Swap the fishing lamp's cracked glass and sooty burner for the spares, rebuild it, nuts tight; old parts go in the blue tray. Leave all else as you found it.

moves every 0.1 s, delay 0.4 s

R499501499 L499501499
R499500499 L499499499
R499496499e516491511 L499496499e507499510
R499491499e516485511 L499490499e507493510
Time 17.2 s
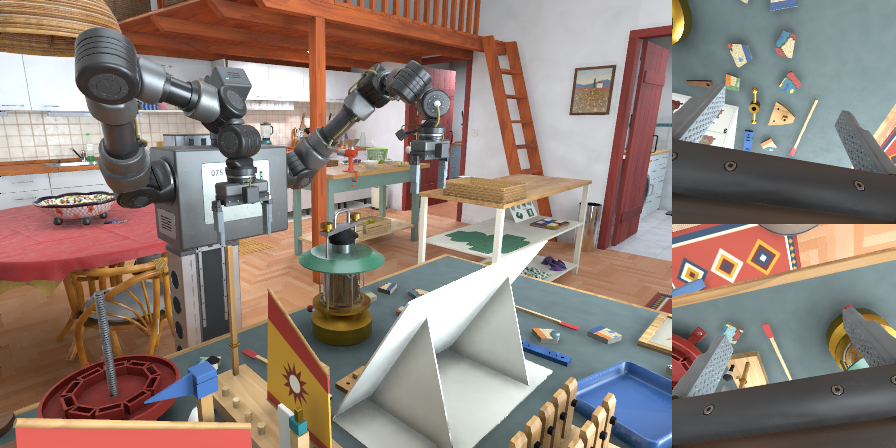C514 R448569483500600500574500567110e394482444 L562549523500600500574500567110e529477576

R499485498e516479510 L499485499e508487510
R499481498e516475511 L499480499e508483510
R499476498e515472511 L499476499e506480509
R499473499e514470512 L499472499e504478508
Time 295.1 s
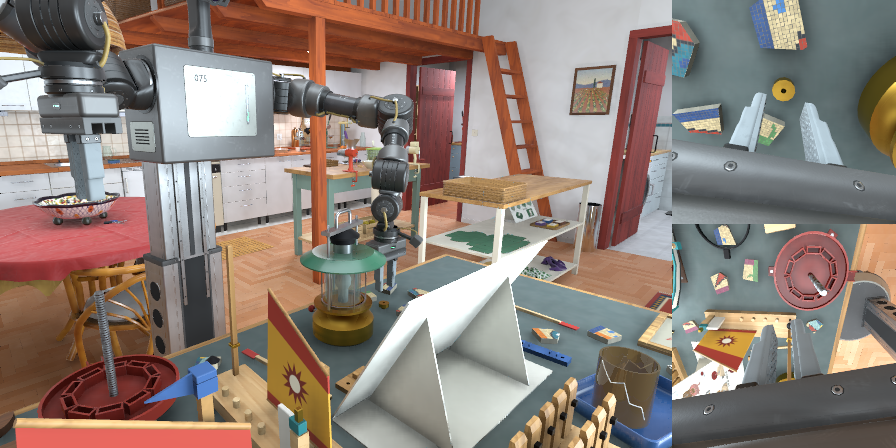C514 R418528387500600500418500557016e357449401 L532611507500600500425500434035e540500549

L499531500
L499530499
L499524499
L499514499
L499506498
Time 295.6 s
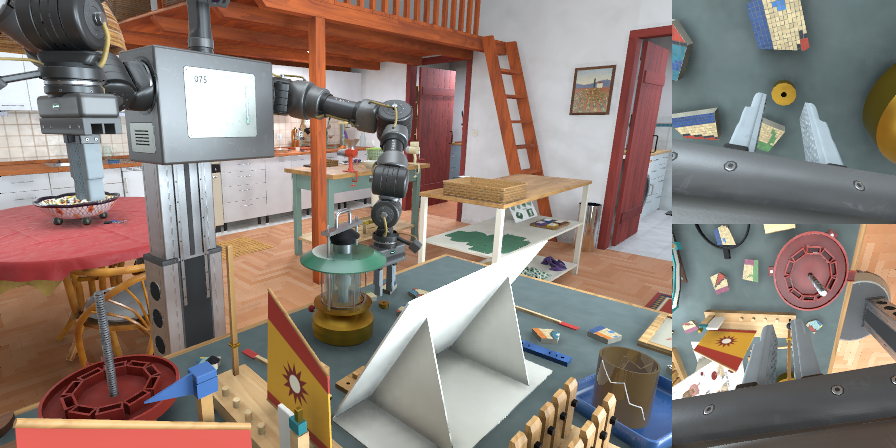C514 R418528387500600500418500557016e357449401 L532616508500600500425500433035e539504549

hold
hold
L500501499500500500465
hold
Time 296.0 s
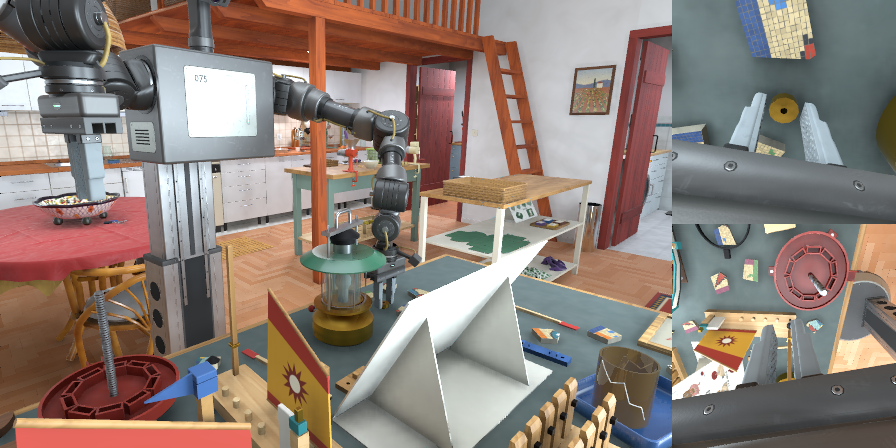C514 R418528387500600500418500557016e357449401 L532623508500600500425500434035e537511548

hold
hold
hold
hold
hold
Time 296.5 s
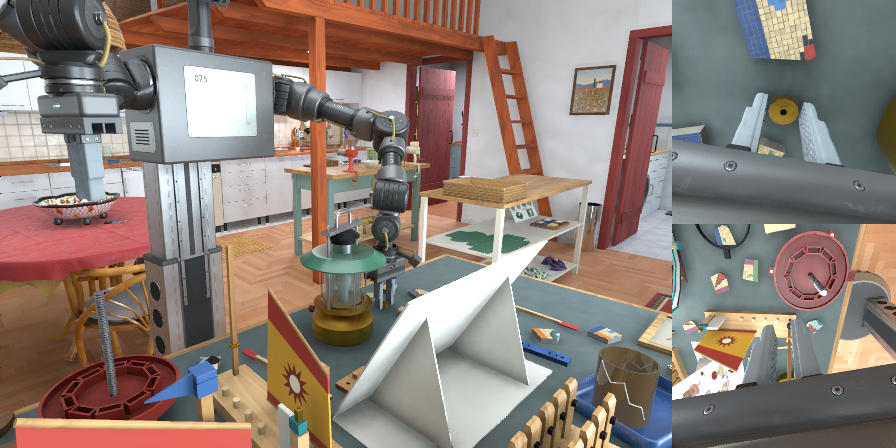C514 R418528387500600500418500557016e357449401 L532624508500600500425500434026e536511548

hold
L499491499500500500504
L499480499
L500462499
L499450499
L500440498500499500500
L498438498501498500500
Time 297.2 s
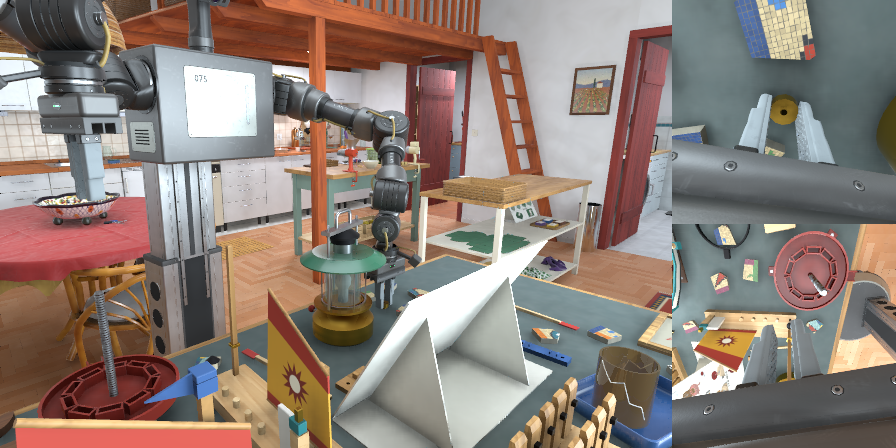C514 R418528387500600500418500557016e357449401 L532623508500600500425500434025e537511549

L497437497501493500500e512457519
L495437494501486500500e509457517
L492438491501476500500e507460516
L488439487501465501500e504465513
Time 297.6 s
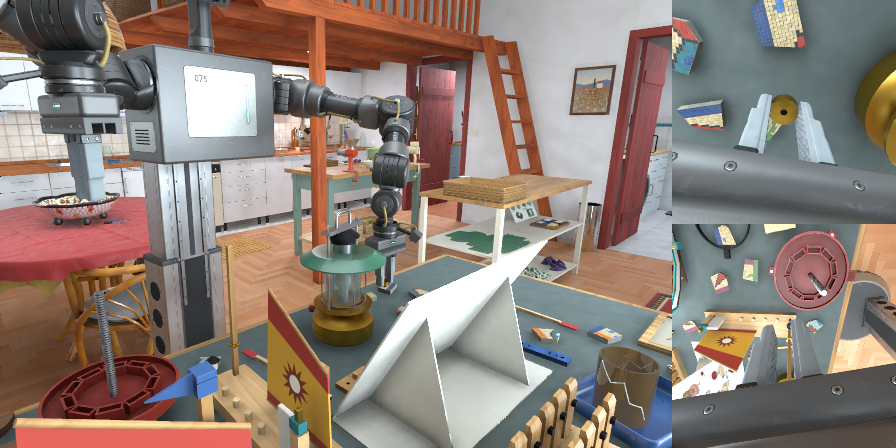C514 R418528387500600500418500557016e357449401 L532605508500600499425500433025e541499552

L484443484500454501500e499462506
L482446481500445500500e495456501
L480453479501439500500e492458497
L479459478501436501500e491463497
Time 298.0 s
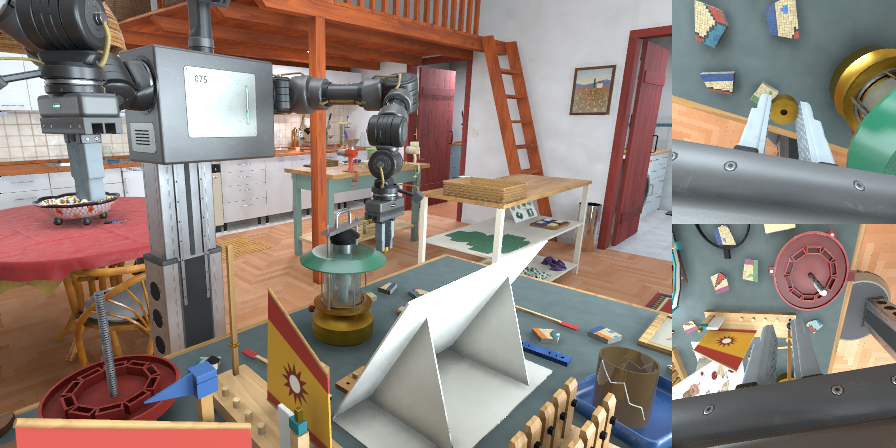C514 R418528387500600500418500557016e357449401 L531581506501600500438500422025e543482553

L479467478500435501500e492473498
L481472478500436500500e492476498
L481480479500436500500e494486498
L482485480500438500500e494486498
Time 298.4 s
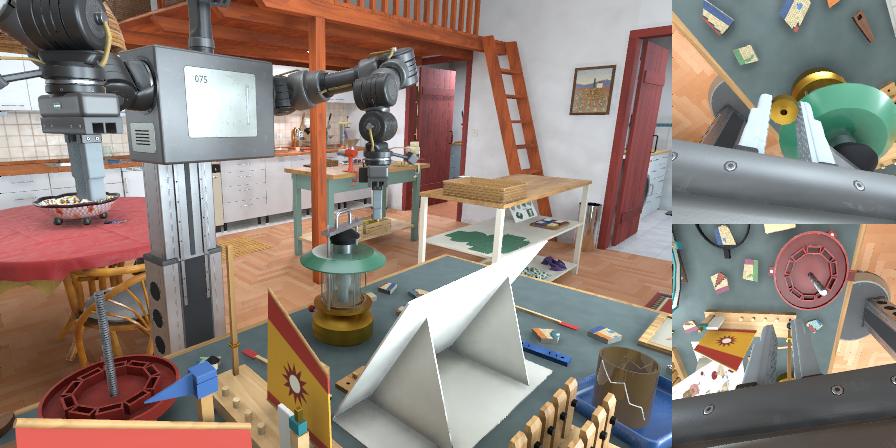C514 R418528387500600500418500557016e357449401 L525559500501600500501500400025e539466549

L484496483500449500500e498494500
L489504487500465500500e503501504
L494507493500481501500
hold
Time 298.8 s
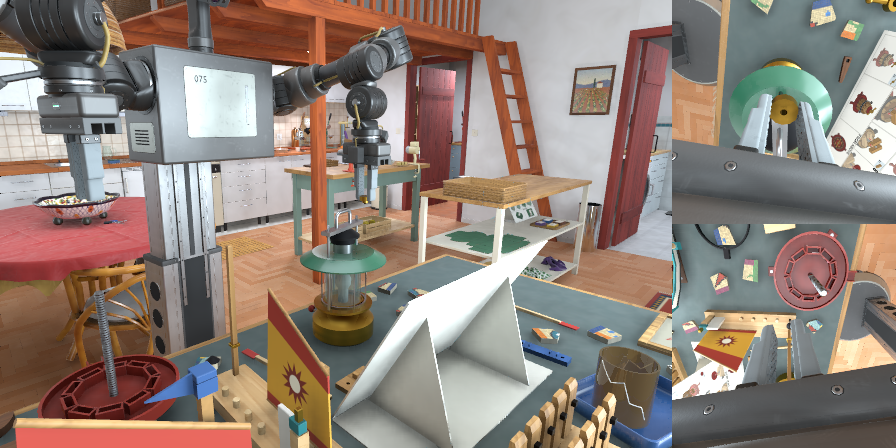C514 R418528387500600500418500557016e357449401 L517548492500600500576500435025e533456542

hold
hold
hold
L499508498
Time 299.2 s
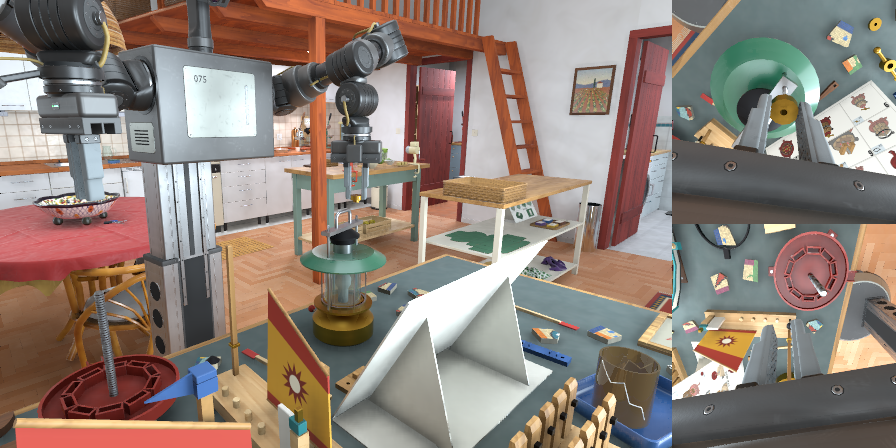C514 R418528387500600500418500557016e357449401 L512547488500600500598500482025e529456536

L499516498
L500520498
L501518498
L501514498500500499500
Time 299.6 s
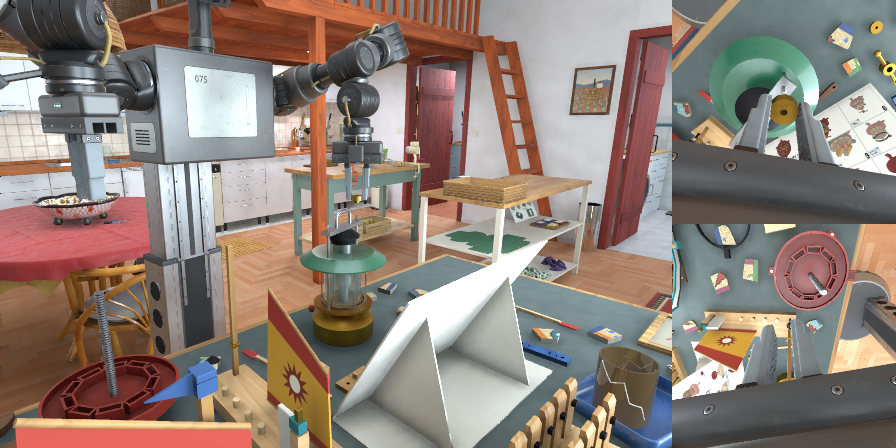C514 R418528387500600500418500557016e357449401 L512547488499600500599501483025e530456537

L499512499
hold
hold
hold
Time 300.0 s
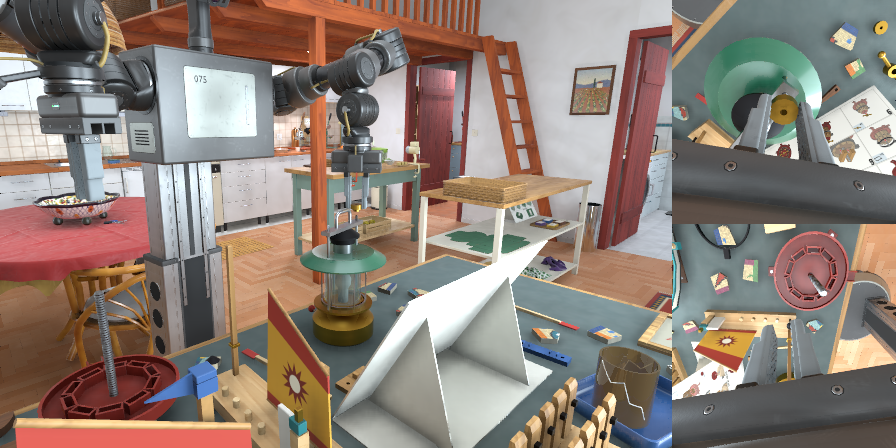C514 R418528387500600500418500557016e357449401 L512553488500600500599500483025e530460536

L500501499
hold
hold
hold
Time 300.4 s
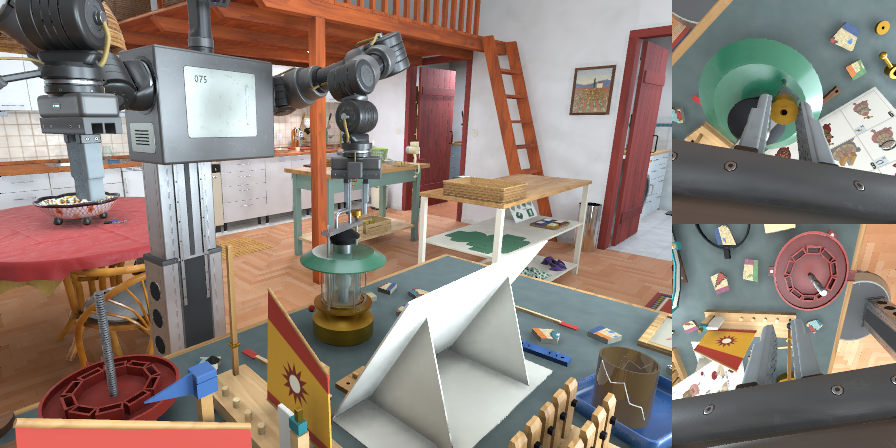C514 R418528387500600500418500557016e357449401 L512556488500600500599500483025e530462535

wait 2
L500504499
L500505499501503500500
L500505499501523500500
L500503499500545500500e506492513
L500503499500559500500
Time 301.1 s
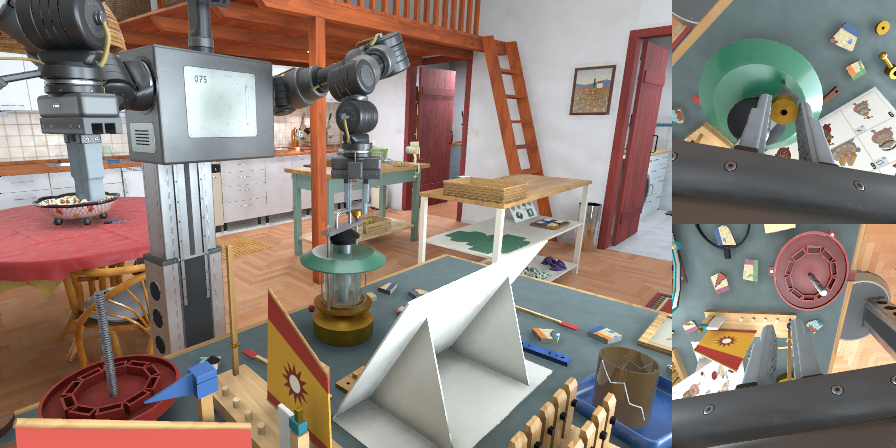C514 R418528387500600500418500557016e357449401 L512556488500600500599500483025e530462535

L500503499501562500500
L500503499501563500500e504490511
L499503499500563500500
L499503499500564500500
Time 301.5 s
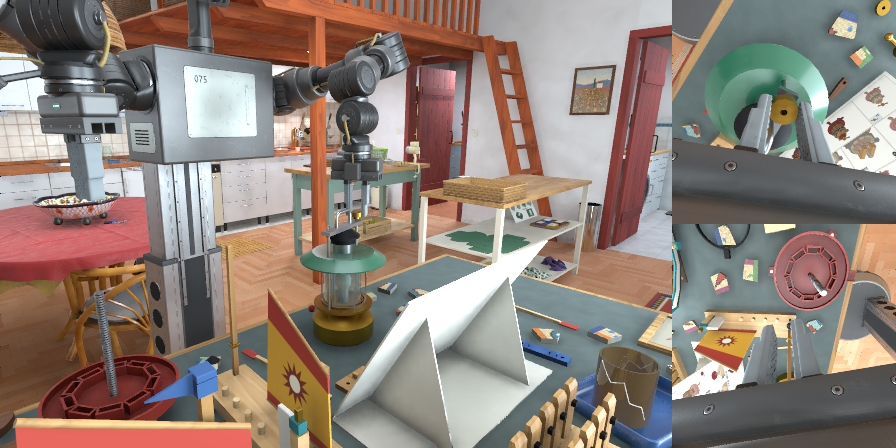C514 R418528387500600500418500557016e357449401 L512557488500600500590500457025e530461535

L499503499501563500500e503488511
L499503500501563500500
L499503500501564500500
L499503500501563500500e509497514
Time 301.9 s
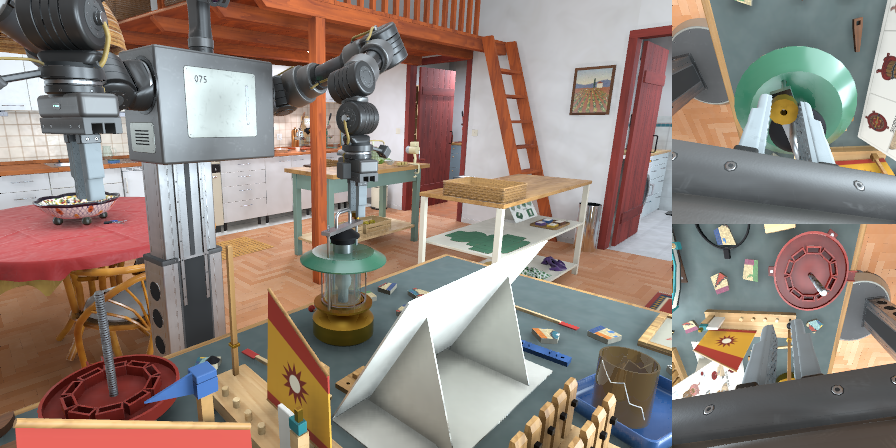C514 R418528387500600500418500557016e357449401 L512557487500600500531500405025e528457534

L499503500501564500500
L499503500500563500500e510500514
L500503500500563500500e510499514
L500503500501563500500
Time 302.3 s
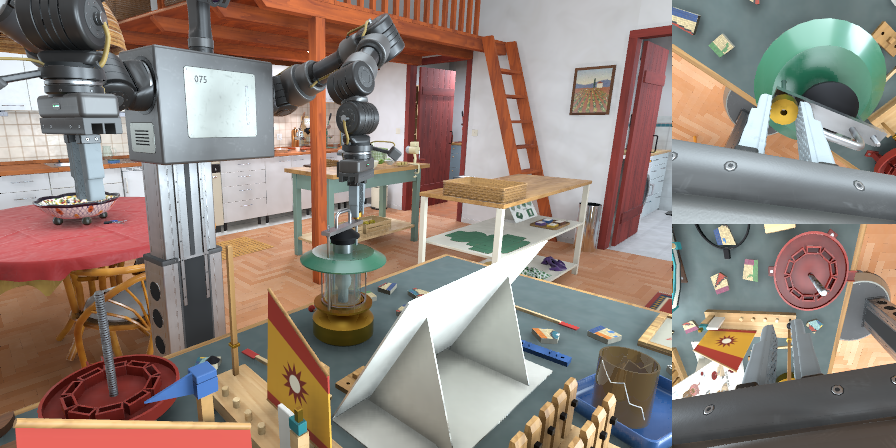C514 R418528387500600500418500557016e357449401 L512557487500600500451500413025e525453532

L500503501501564500500e512501515
L500503501501563500500
L500503501501563500500e513503516
L500502500501563500500
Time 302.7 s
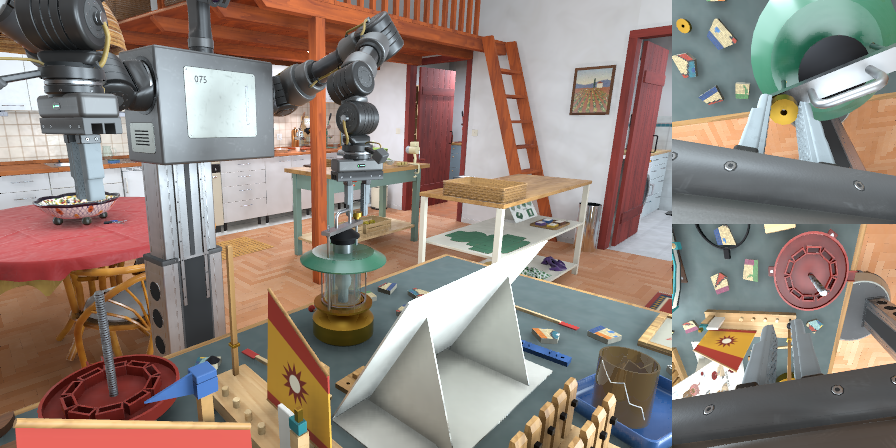C514 R418528387500600500418500557016e357449401 L512557487500600500403500476025e525452532

L500502500500563500500e512502515
L501502500500564500500e512502515
L501502500500563500500
L501502500500563500500
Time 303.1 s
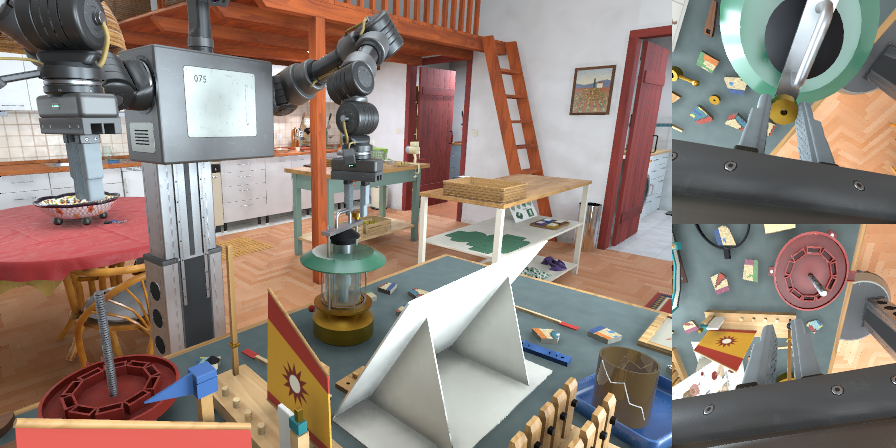C514 R418528387500600500418500557016e357449401 L512557487500600500417500556025e525452532

L501502500500559499500
L501502500500540499500
L501502500500518500500
hold
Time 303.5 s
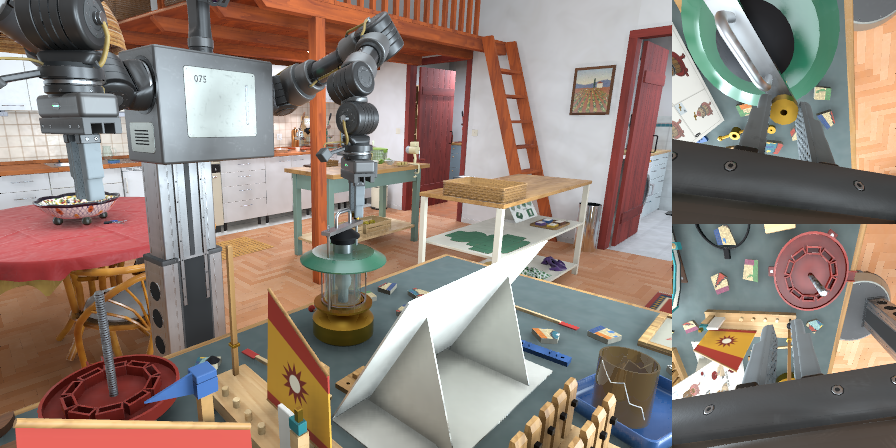C514 R418528387500600500418500557016e357449401 L512557487500600500486500599025e525452532

hold
hold
L501502499501500500510
L501502499501500500505
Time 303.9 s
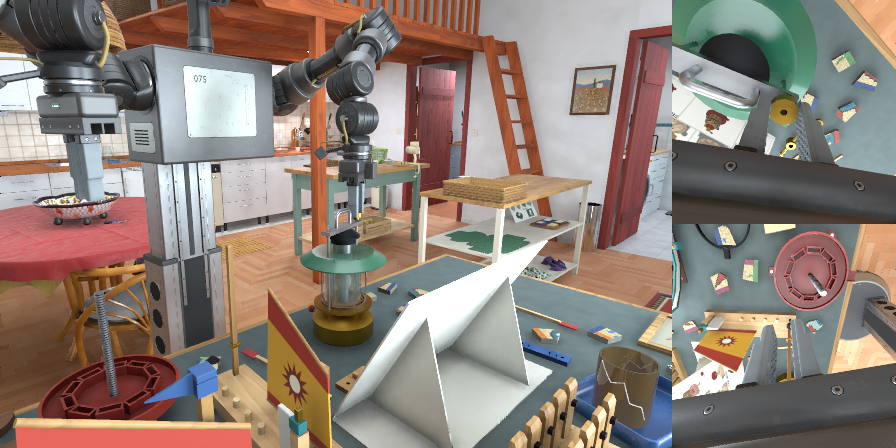C514 R418528387500600500418500557016e357449401 L512557488500600500540500592025e523450532

hold
hold
L501502499500499499500
L500502499
L500497499
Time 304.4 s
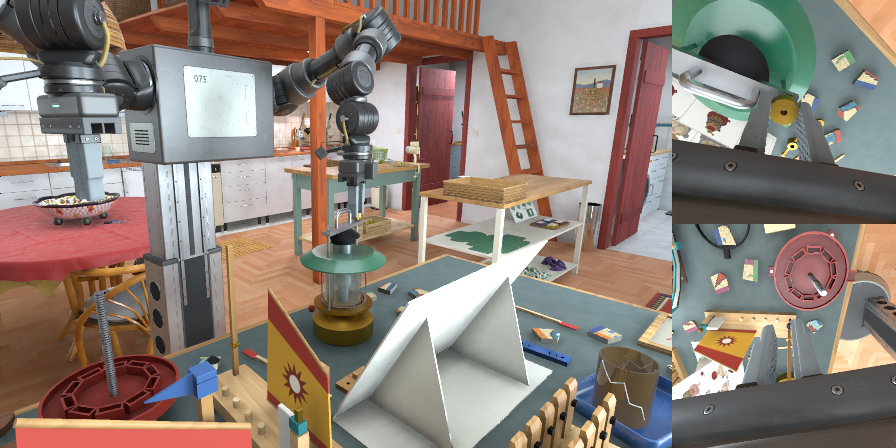C514 R418528387500600500418500557016e357449401 L512557488500600500541500591025e523450531

L499488498
L499481498
L499478498
L500484499500488500505
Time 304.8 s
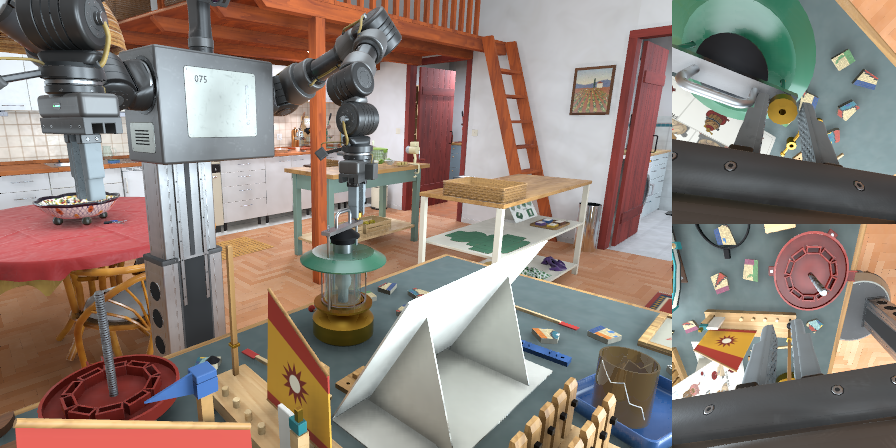C514 R418528387500600500418500557016e357449401 L512558488500600500540500592030e523450531

L501491498500466500500
L500499498500446501500e516506518
L500502497500438501500
L500502498500437500500
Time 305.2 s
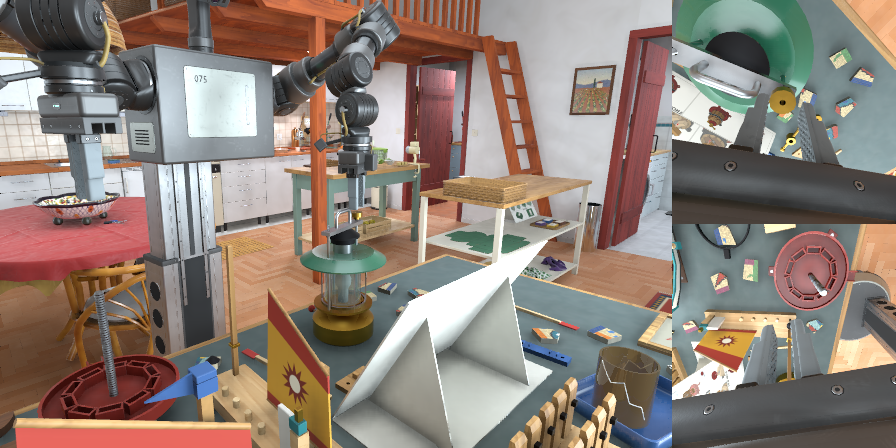C514 R418528387500600500418500557016e357449401 L512551488500600500540500592030e522445533

L500501498501437500500
L499501499501437500500
L500501498500437500500
L500501498500437499500e516509517
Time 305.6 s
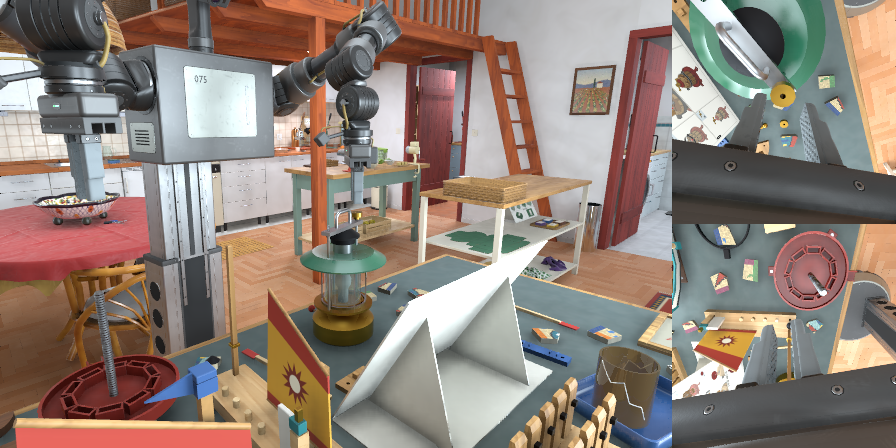C514 R418528387500600500418500557016e357449401 L512549488500600500483500598035e524446535

L500501498500437499500
L500501498500437500500
L500502499500437500500
L500501498500437500500e514509517
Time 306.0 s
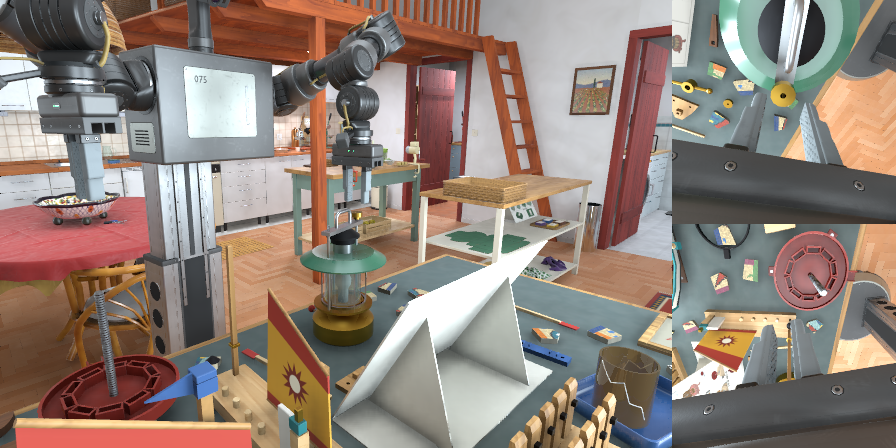C514 R418528387500600500418500557016e357449401 L512549488500600500415500553035e527451535

L499501498500437500500
L500500498500436500500
L500501498501437500500e511502516
L500501498501437500500
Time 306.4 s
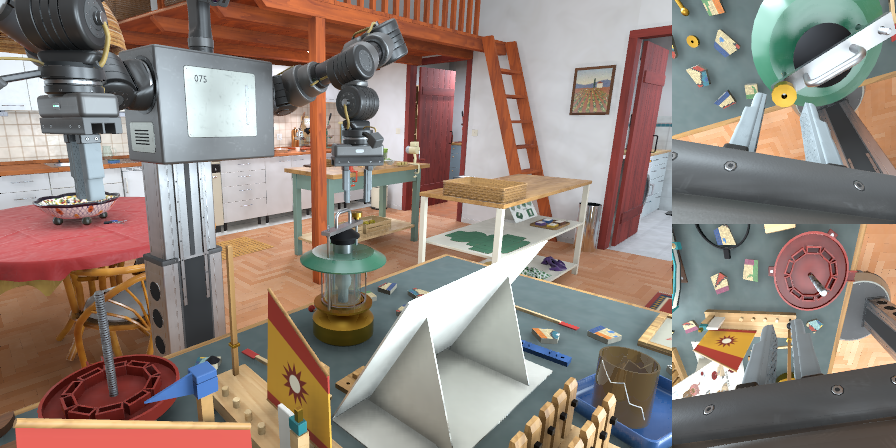C514 R418528387500600500418500557016e357449401 L512549488500600500404500472035e529455536

L499501498500437500500e510501515
L499501498500436500500e510499516
L500501499500437500500
L500501498500437500500e509499515
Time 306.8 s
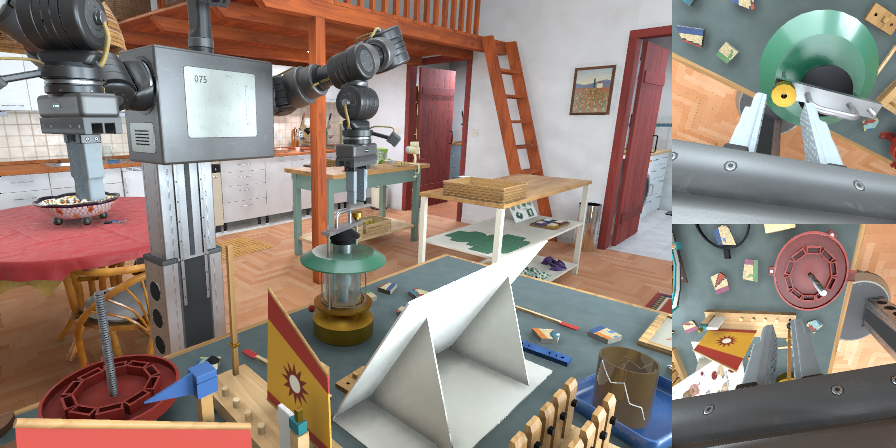C514 R418528387500600500418500557016e357449401 L512549487500600500456500410035e530458536

L499502498500437500500e509498515
L500505498501436500500
L499514499501435500500e514516514
L500521499500434500500e513515513
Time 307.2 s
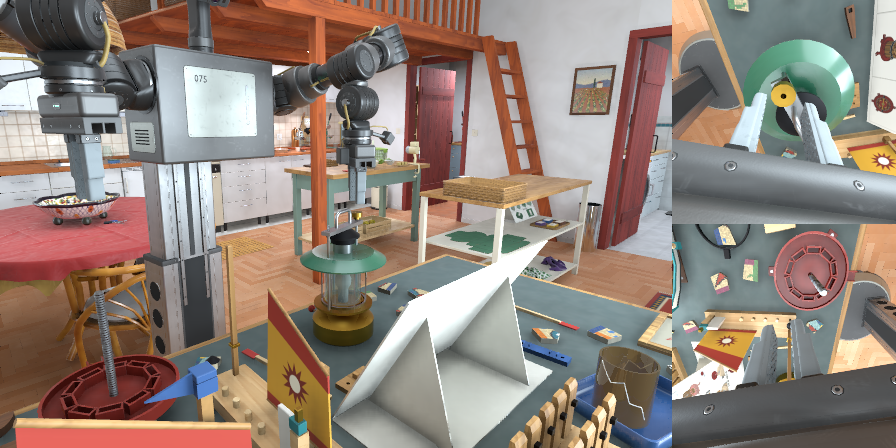C514 R418528387500600500418500557016e357449401 L512549487500600500537500407035e530457536

L501523498500433500500e513514514
L501517498500446500495
L499510499500470500500
L499503499500490500495
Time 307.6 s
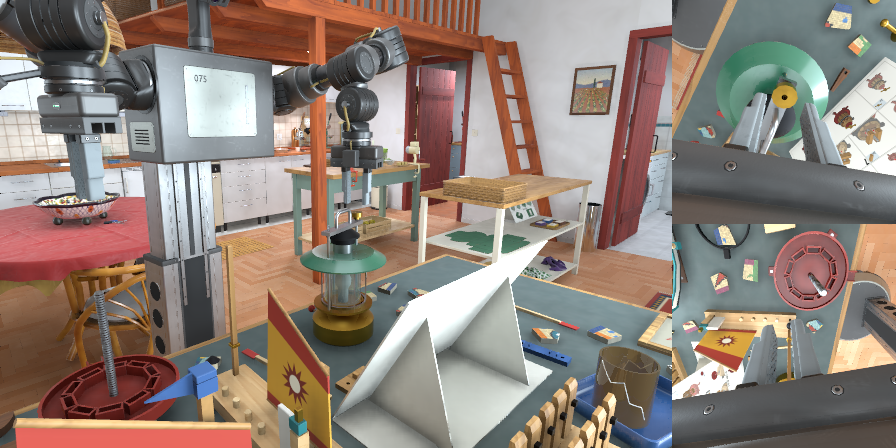C514 R418528387500600500418500557016e357449401 L512551487500600500594500466035e530460535

L499501498500499500495
hold
L500501498500500500495
hold
